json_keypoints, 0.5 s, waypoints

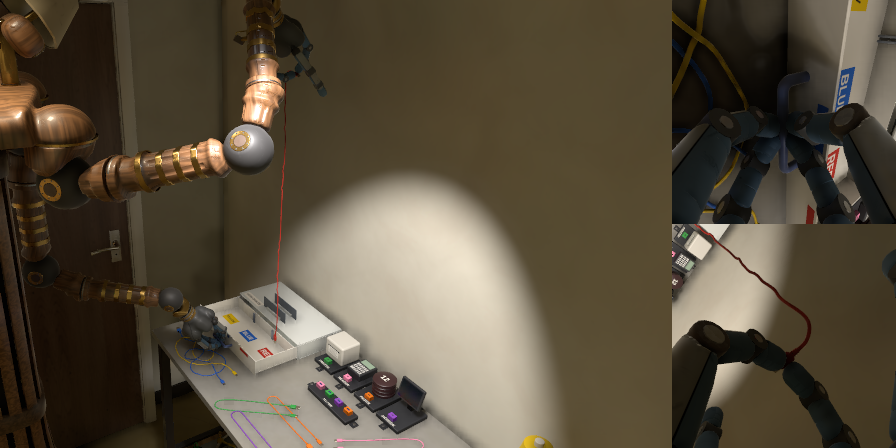R 697 -261 1040, 58 25 -78, 81 -7 58, 4, tips 0 -11 163, 116 0 177, 0 12 163, -116 0 177. L 599 41 35, 62 0 -79, 55 71 44, 9, tips 0 15 177, 14 -3 177, 3 -14 177, -11 4 175. Base. Camera -198 -1619 1277, 57 72 -38, 80 -60 6
{"right": {"points": [627.4, -291.2, 1133.2, 686.8, -260.0, 1033.0, 706.3, -261.6, 1047.0], "thumb": [0.0, -11.3, 163.3], "index": [115.6, 0.0, 176.9], "middle": [0.0, 12.4, 163.5], "ring": [-115.6, 0.1, 176.9]}, "left": {"points": [525.0, 40.8, 129.2, 606.9, 51.6, 41.0, 590.7, 30.9, 28.3], "thumb": [0.0, 15.0, 177.3], "index": [13.7, -2.8, 177.4], "middle": [2.8, -13.9, 176.8], "ring": [-11.2, 3.6, 174.8]}, "base": [0.0, 0.0, 0.000]}

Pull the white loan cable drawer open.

{"right": {"points": [627.2, -291.4, 1133.4, 688.2, -260.4, 1034.4, 704.5, -261.7, 1046.0], "thumb": [0.0, -3.4, 157.3], "index": [115.3, 0.0, 177.0], "middle": [0.0, -0.4, 154.2], "ring": [-115.5, 0.1, 176.9]}, "left": {"points": [524.3, 40.3, 129.7, 607.6, 52.9, 42.6, 588.6, 28.5, 27.7], "thumb": [0.0, 18.2, 177.6], "index": [16.8, -2.5, 177.5], "middle": [2.6, -16.7, 176.9], "ring": [-13.6, 3.3, 175.1]}}
